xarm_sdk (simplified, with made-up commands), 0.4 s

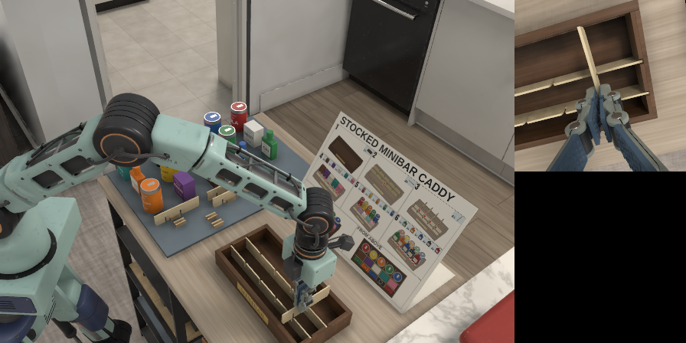R 633 -40 966, 0 0 -100, 61 -79 0, 2. Base. Camera 541 -671 1909, -1 74 -67, 100 4 2
arm.set_servo_cartesian([633.1, -39.9, 965.7, 179.9, 0.3, 37.6])
arm.set_gripper_position(10)
base.move(0.0, 0.0, 0.0)

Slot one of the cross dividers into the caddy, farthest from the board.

arm.set_servo_cartesian([632.5, -40.0, 936.5, 179.8, 0.2, 37.6])
arm.set_gripper_position(0)
base.move(-0.1, 0.0, 0.0)
